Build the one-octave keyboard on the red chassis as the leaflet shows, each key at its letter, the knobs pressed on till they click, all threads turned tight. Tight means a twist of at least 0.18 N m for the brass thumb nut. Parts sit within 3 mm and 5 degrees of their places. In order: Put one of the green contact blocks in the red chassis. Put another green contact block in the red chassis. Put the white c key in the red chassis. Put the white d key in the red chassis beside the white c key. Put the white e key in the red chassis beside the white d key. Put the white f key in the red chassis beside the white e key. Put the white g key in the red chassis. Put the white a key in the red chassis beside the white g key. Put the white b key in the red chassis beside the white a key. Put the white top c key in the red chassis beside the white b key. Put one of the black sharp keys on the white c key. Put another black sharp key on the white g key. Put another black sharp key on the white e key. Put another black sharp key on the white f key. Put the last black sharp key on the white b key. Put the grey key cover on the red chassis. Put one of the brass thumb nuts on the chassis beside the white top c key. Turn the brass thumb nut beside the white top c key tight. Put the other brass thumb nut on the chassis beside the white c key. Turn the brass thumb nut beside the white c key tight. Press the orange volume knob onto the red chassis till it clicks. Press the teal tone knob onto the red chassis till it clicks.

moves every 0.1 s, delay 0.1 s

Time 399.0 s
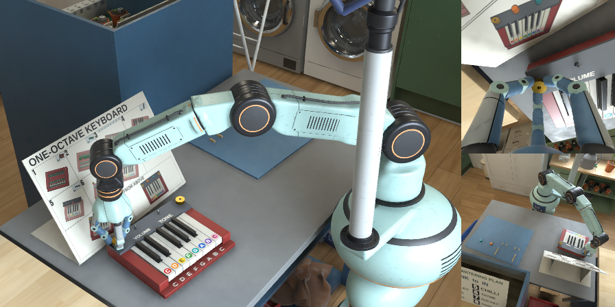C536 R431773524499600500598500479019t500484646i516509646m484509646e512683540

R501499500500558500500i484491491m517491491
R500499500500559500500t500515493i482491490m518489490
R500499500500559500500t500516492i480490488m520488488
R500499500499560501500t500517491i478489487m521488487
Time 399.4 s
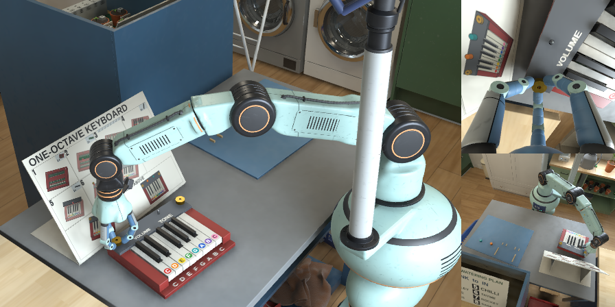C536 R431773524500600501547501412019t500484646i517509646m485508646e512683540

R500499499499559501500
R500499499500559500500
R500499499500560500500
R500499499499559501500
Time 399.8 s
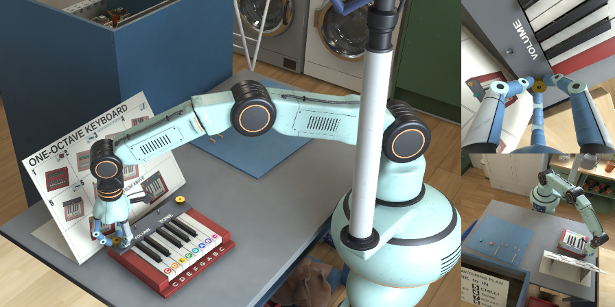C536 R431773525500600501461501408018t500484646i517508646m485508646e512683540

R499499499499561501500
R499499499499560500500
R499499499500559500500
R498499499500560501500
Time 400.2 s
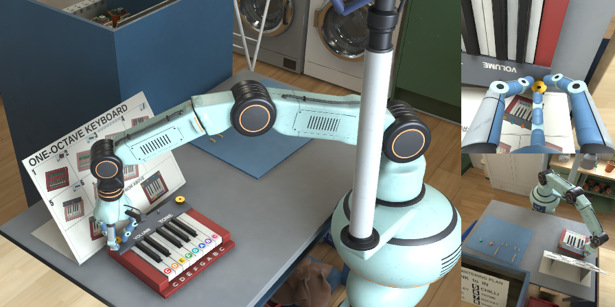C536 R431773524500600501404501472018t500484646i516508646m485507646e512683540

R498499499500560501500
R498499499499559501500m520490488
R498500500499560501500
R498499500500560501500
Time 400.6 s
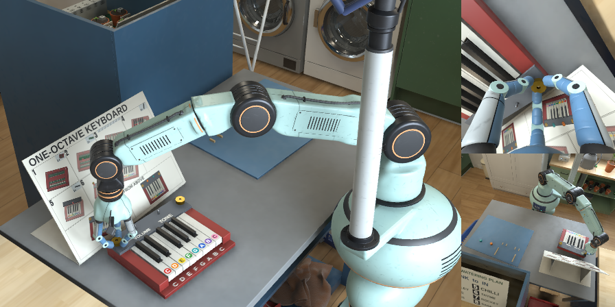C536 R431773524500600500419500558018t500483646i516508646m484507646e512683540

R498499500500559501500
R498500500500560501500
R498500501500559501500
R498499501500560501500
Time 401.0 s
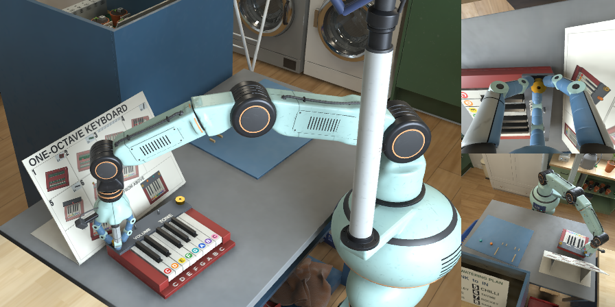C536 R431774524500600500494500600018t500484646i515509646m484507646e512683539

R499499501500560500500i480489488m522491488
R499500501499560500500
R499500502500559501500
R499499502500555501500t500513494i484491491m517492491
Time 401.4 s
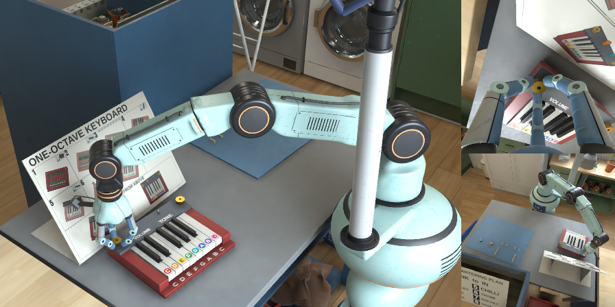C536 R431774524500600500574500567018t500484646i515509646m484508646e512683539

R500500501500535500500t500504498i495497497m506497497
R500500501t500499500i501500500m499500500
R500500501500502500500t500497500i502501500m497501500
Rt500495500i504502500m496502500
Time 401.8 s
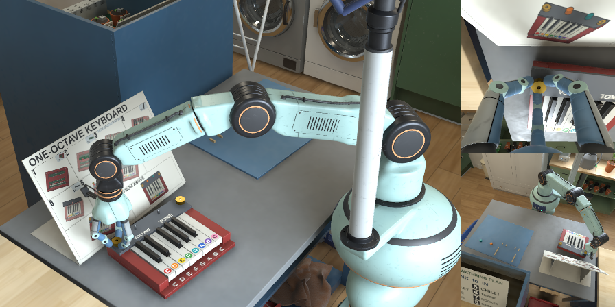C536 R431773524500600500591500541023t500482646i517510646m482509647e512683540

Rt500493500i506504500m495504500
R500500500i504502501
Rm498502500
R500500500500496500500m500501500
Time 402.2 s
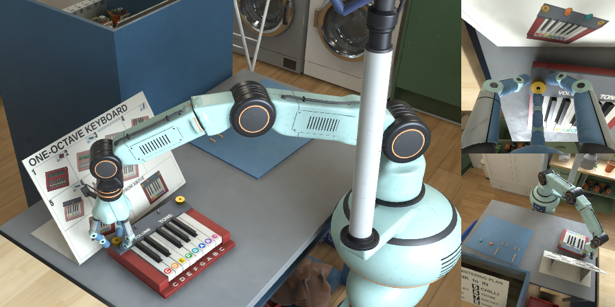C536 R431773524500600500591500541035t500475647i522513647m478512647e512683540

R500500500500476500500
R500500500501454500500
R500500500501444500500
R500500500500442500500
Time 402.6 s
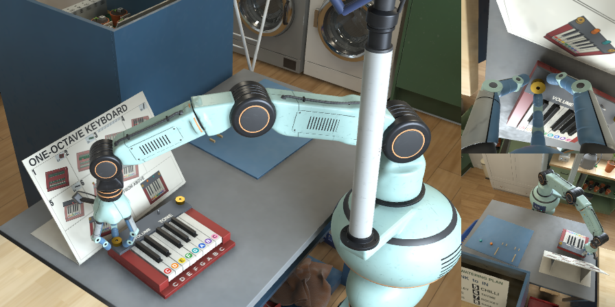C536 R431773524500600500554500584035t500475647i522512647m478513647e512683539

R500500500500442499500
R500500500500442499500
R500500500500441500500
R500500500500441500500
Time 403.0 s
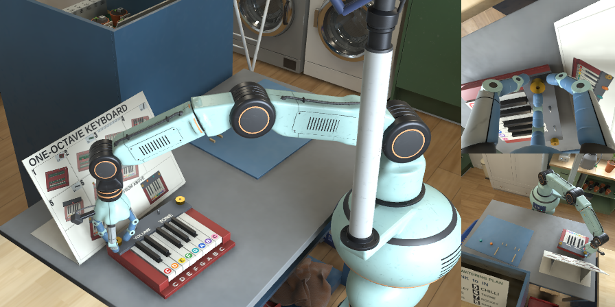C536 R431773524500600500471500596035t500475647i522512647m478513647e512683540

R500500500501442500500
R500500500501442500500
R500500500500441500500
R500500500500441499500
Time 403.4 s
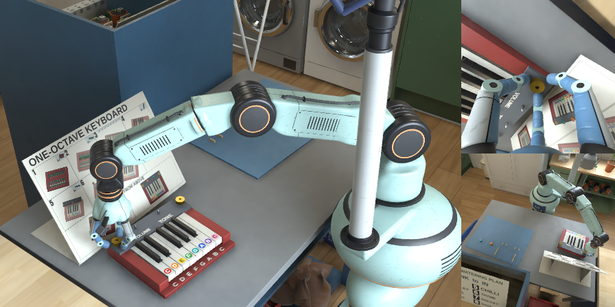C536 R431773524499600500408499539035t500475647i522512647m478513647e512683539

R500500500501442499500
R500500500501442500500
R500500500500442500500
R500500500500442499500
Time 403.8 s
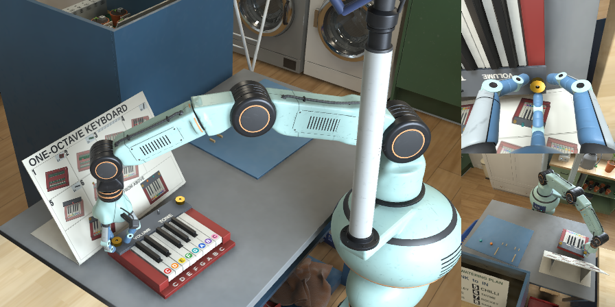C536 R431773524499600500411500455035t500475647i522512647m478513647e512683539

R500500500500441499500
R500500500501441500500
R500500500501442500500
R500500500500441500500
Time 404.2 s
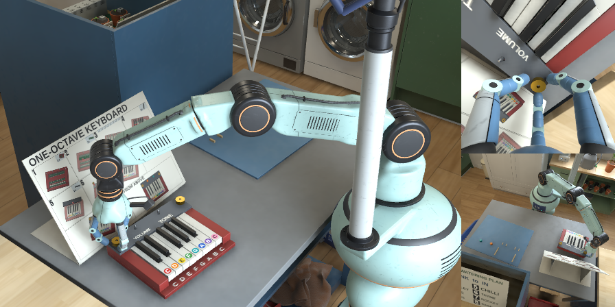C536 R431773524499600501478500402035t500475647i522512647m478513647e512683539

R500500500500442500500
R500500500501442500500t500505500i495497500m505497500
R500500500501443500500
R500500500500447499500t500505500i495497500m505497500
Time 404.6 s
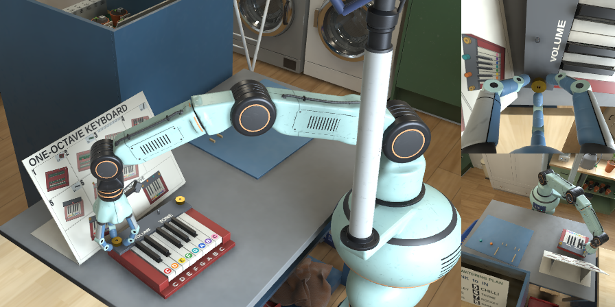C536 R431773524499600500560501420027t500478647i519511647m481511647e512683540

R500500500500466500500t500505500i495497500m505497500
R500500500500487500500t500505500i499499499m505497500
Rt500505500m501500499
Rt500506497i490494495m509496495
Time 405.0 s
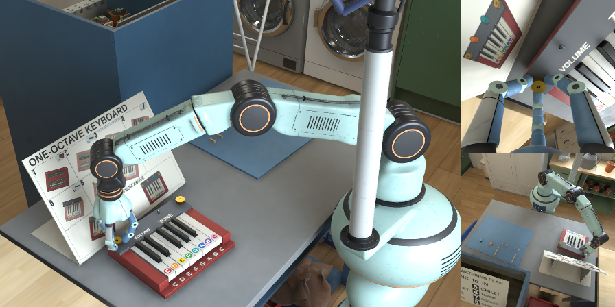C536 R431773524500600500582500442022t500482647i518510647m484509648e512683540

R500501500t500510494i483490491m515492491
Rt500511494i482490491m517490491
hold
hold
R500500500500523500500i483492492
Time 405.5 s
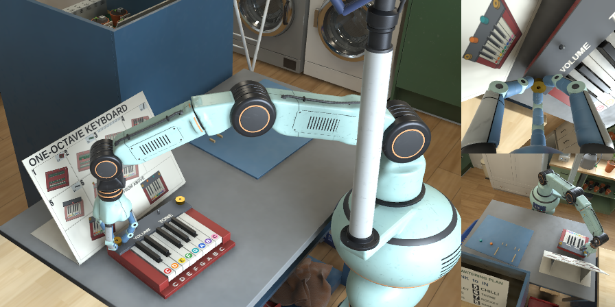C536 R431773524500600500581500442019t500483646i516509646m484508646e512683540

R500500500500546500500
R500500500500555501500t500511494i482492491m517490490
R499500500500556501500t500513493i480491489m519489489
R499500499500556500500t500515492i478490487m521488487
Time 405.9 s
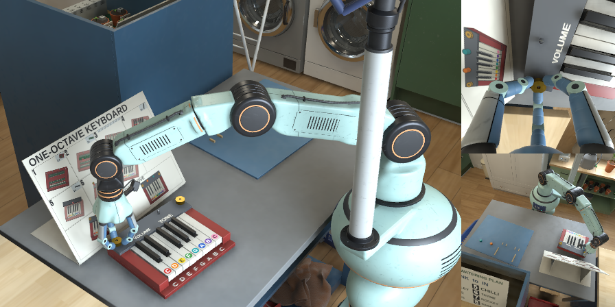C536 R431773524499600500531501405019t500483646i516508647m485509646e512683540

R499500499499557500500i476490487
R499500500499556501500t500516492
R499500500500555501500i476492487m521488487
R499500500500555500500
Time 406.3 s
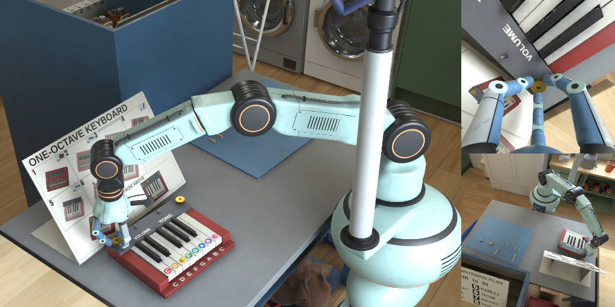C536 R431774524499600500449500414019t500483646i516508646m485508646e512683540

R499500500500556500500
R499500500500556501500
R498500500500557501500
R498500500499556501500
